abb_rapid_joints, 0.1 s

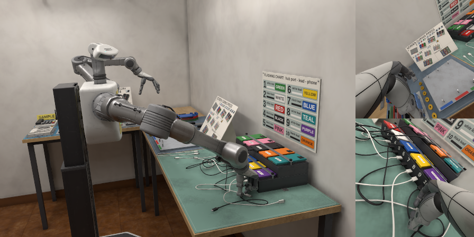R joints 54 84 -81 99 91 -29 -3, 599 -492 4, -10 -3 -99, 88 47 -11, 6, tips 17 35 122, 19 66 123, 7 47 81, -11 43 72. L joints 78 139 -73 129 -70 52 -169, 356 448 333, 0 0 -100, -100 0 0, 104, tips 9 10 133, 25 -112 135, 6 -113 135, -11 -113 131. Torso joints 712. Base. Camera 86 -1536 633, 22 95 -24, 97 -24 -5
T_ROB_R: MoveAbsJ [53.8,84.1,-80.7,98.7,91.5,-28.9,-3.2], vmax, fine, tool0;
T_ROB_R: g_MoveTo 5.5;
T_ROB_R: Set_thumb [17.1,34.9,122.3];
T_ROB_R: Set_index [18.6,65.8,123.1];
T_ROB_R: Set_middle [6.7,47.4,80.6];
T_ROB_R: Set_ring [-10.8,43.4,71.5];
T_ROB_L: MoveAbsJ [77.6,138.6,-72.8,128.7,-70.3,52.0,-169.5], vmax, fine, tool0;
T_ROB_L: g_MoveTo 103.7;
T_ROB_L: Set_thumb [8.8,9.9,133.1];
T_ROB_L: Set_index [24.9,-112.4,134.8];
T_ROB_L: Set_middle [6.5,-112.6,135.3];
T_ROB_L: Set_ring [-11.4,-113.2,131.3];
Set_torso [711.7];
Set_base [0.0,0.0,0.0];

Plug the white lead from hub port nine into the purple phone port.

T_ROB_R: MoveAbsJ [53.6,84.0,-80.5,98.4,92.3,-29.0,-4.4], vmax, fine, tool0;
T_ROB_R: g_MoveTo 6.1;
T_ROB_R: Set_thumb [16.7,35.0,122.3];
T_ROB_R: Set_index [18.3,65.9,123.9];
T_ROB_R: Set_middle [6.7,47.4,80.7];
T_ROB_R: Set_ring [-10.8,43.4,70.8];
T_ROB_L: MoveAbsJ [77.6,138.5,-72.7,128.7,-70.3,52.1,-169.3], vmax, fine, tool0;
Set_base [0.1,0.0,0.0];
